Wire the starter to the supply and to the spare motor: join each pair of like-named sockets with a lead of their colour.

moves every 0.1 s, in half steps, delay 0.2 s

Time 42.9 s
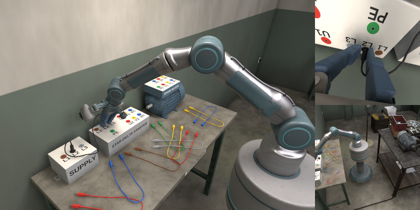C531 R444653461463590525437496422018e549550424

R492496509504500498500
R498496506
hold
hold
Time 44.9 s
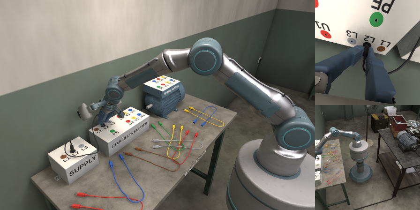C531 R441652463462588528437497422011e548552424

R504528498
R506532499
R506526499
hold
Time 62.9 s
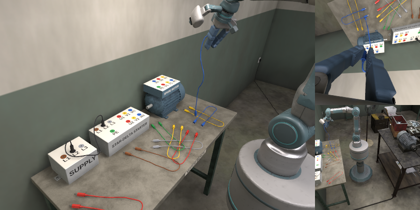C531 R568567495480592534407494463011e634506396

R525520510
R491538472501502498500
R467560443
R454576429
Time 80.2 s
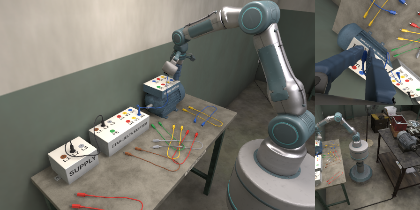C531 R535620529496598522465519408011e594523445

R402490522494532544500
R410500520495524535500
R428510516497516525500
R458516507
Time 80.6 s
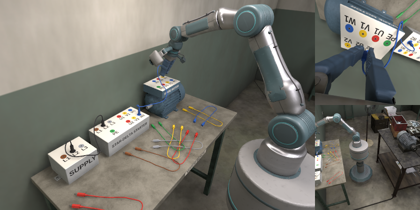C531 R515617534471593521441500419011e592526449

R482518502
R496510499
hold
hold
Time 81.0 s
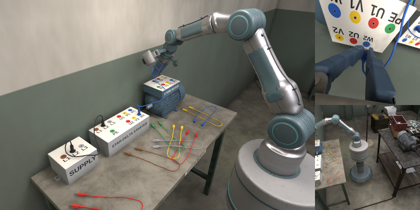C531 R506620536465591522437495422011e588530452

R502498497500502500500
hold
hold
R503498500
hold
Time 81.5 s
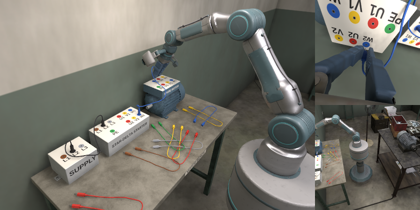C531 R506620536465591523437495423011e587530452

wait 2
R501504498
R500510497503500500500
R500514497
R501510498501500498500
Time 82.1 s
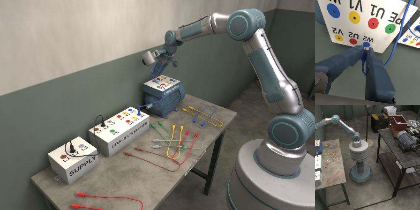C531 R506621536465591523437495423011e587531453

R503508500
R503506500
R501508498
R501510498
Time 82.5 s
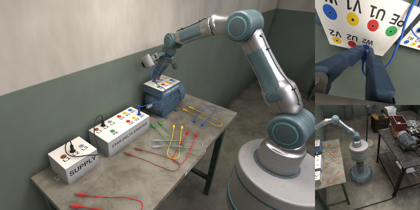C531 R506624536466591523437496423011e586531453

R503512500
R503514500
R503514500
R503510500
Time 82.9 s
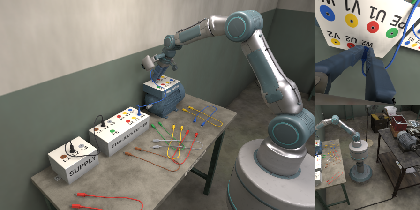C531 R506626536466591524437496423011e586532454

hold
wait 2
R501504498
R501498498498500499510
R501498498500500500507
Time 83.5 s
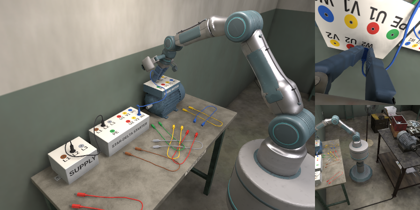C531 R506627536465591524437496423011e586532454

hold
R504496498
R503494500
R495490504501500498500
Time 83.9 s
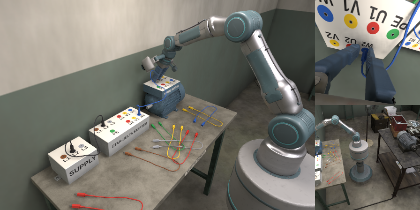C531 R506627536466591524437496423018e586532454

R488486506504500498500
R487490508505500496500
R492494509
hold
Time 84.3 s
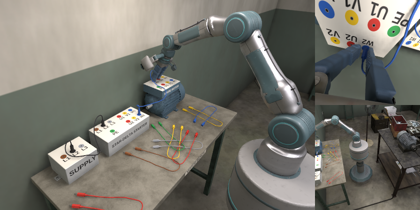C531 R505626537466591525437498422018e585533454

hold
hold
R503496500500500500482
hold
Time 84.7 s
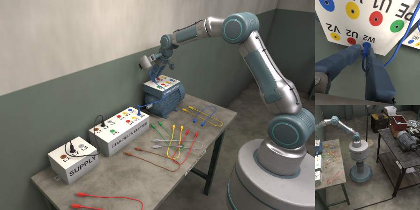C531 R503625538468591526437500423018e584534454

hold
hold
hold
hold
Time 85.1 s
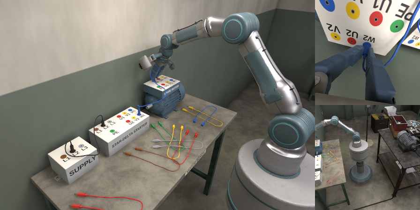C531 R503625538468591526437500422012e584534454

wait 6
R504496501
hold
hold
R504496501502500504500
R506496499501500508500
R504500501
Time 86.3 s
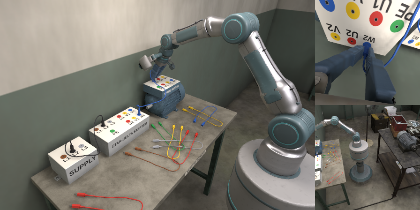C531 R503625538467591526437499422011e584534454

R504504501
R503510500
R504518498
R504524498
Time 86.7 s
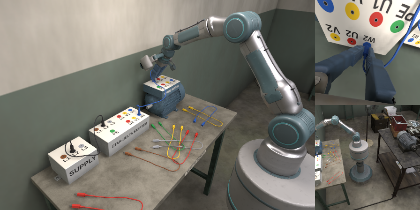C531 R503625538464589526437497423011e585533454

R506528499500500500500
R506524499
R506522499
R506514499
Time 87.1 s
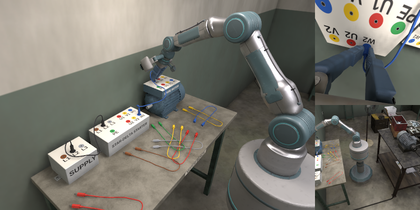C531 R503626538463589527437498422011e585533454

R503504500
R503500500
R503496500
hold
hold
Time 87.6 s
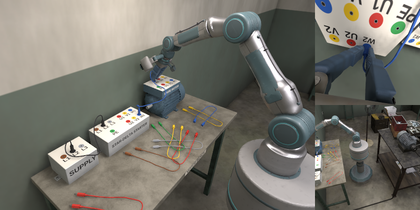C531 R503626538464589527437497423011e585533454

R504496501500500500510
R504496501500500500507
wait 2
R504492498
R505488496
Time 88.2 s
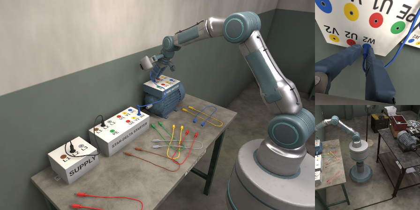C531 R503626538464589526437497423018e585533454

R506478495
R507464493
R511448491
R515434489
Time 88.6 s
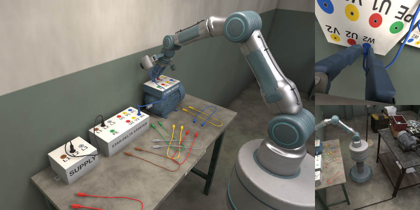C531 R504625538464589526437497423018e585532453

R512432479503498500500
R501442464503494500500
R487456438509484494500
R474470408516472484500
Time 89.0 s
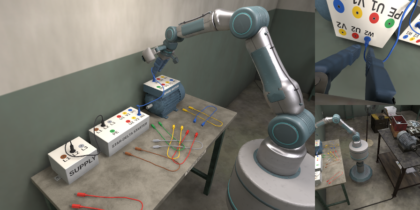C531 R506613535464589527437498422018e589527449

R461478388522462476509
R459488384525458474500
R460494389525456474500
R463498396525456474500
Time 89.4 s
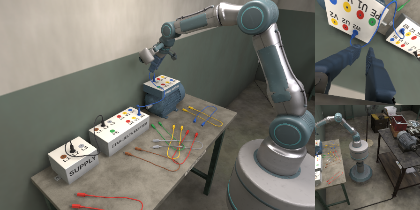C531 R501606518468590530453513412018e590521438

R464498402527456475500
R463500406529456476500
R465500410529456479500
R466502413529456479500
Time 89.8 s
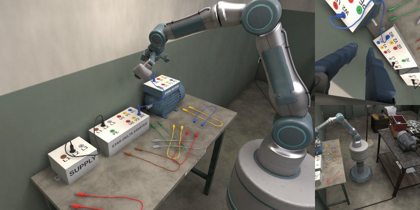C531 R491605495474588539488537408027e587519426

R467502414531456480500
R466504416531458480500
R468504417533458481500
R467506418533456481500
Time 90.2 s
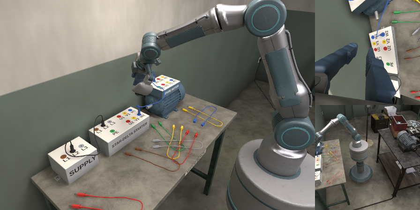C531 R483606477474582550525556421027e584518417

R467506418531456483500
R468506419533456484500
R467506421535456485500
R467510418535456485500
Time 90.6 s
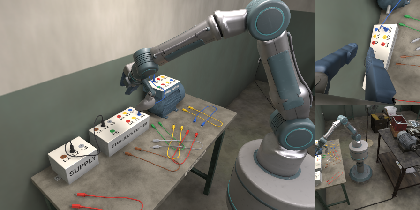C531 R475608459467573560555566450027e581519409

R465512417534456487500
R465512417532456488500
R465512417534456490500
R465516414534454490500
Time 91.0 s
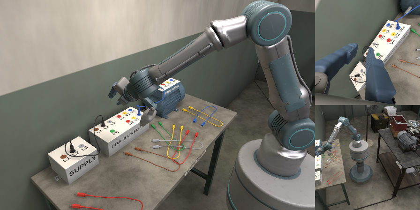C531 R467610442454561564574567489027e577521401

R461518412536454491500
R462520410535454492500
R462526408535454492500
R463530406533454494500
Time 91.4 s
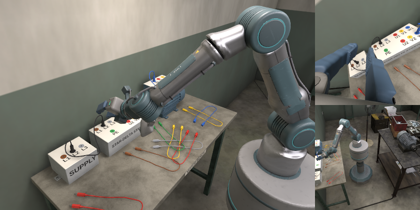C531 R458614424438549561576558531027e573524394

R460536404533454494500
R459542401532452496500
R459552401532452496500
R461562402531452495500
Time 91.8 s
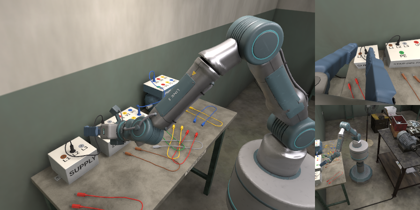C531 R449621404422539548562540568027e566530388

R465574410529456496500
R471586419527458497500
R475600434525462493500
R483612454521466490500
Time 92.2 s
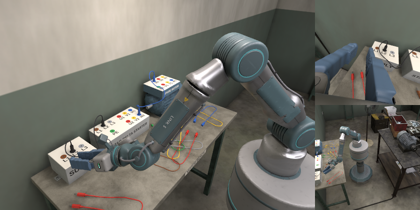C531 R439634383410534528535519592027e557540382

R492606473517474493500
R499590487512482494500
R501564496506490495500
R503540500502496497500
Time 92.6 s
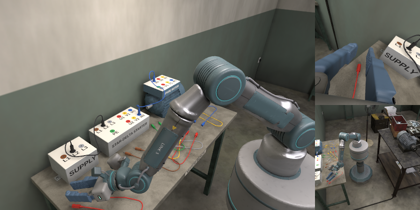C531 R435657372407536511512502599027e546555379

R503518500
hold
hold
R502496501
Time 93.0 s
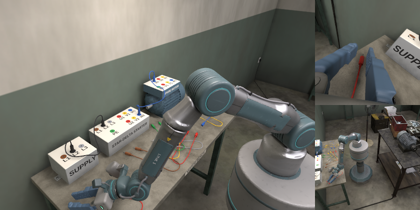C531 R435668371408539508508498600027e542562379

hold
hold
hold
R504512501501500498493
R506528502
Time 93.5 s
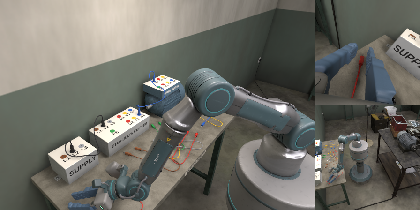C531 R435668371408539508508498600027e542562379

R504530501
R503520500
R503510500
R503508500
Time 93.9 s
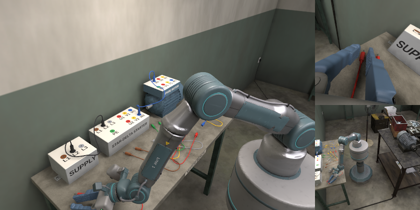C531 R435673371409540508508498600020e540565378

R503504500
hold
hold
hold
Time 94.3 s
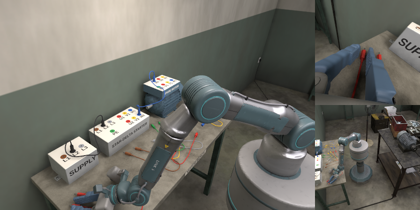C531 R435675371408539508508498600020e539567378

hold
R503502500498500499480
hold
hold
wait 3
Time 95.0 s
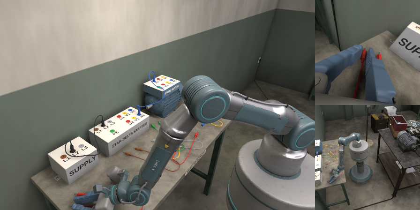C531 R435675371408539508508498600013e539567378

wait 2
R503486500499502502500
R503460500496504502500
R503430502485514507500
R504414505469526510500
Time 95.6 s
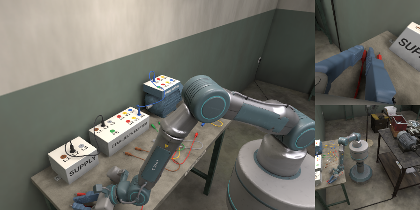C531 R435674371408539508508499600011e540567378

R504414505456534514500
R503422507455536515500
R504428508455536515500
R504432508454536517500
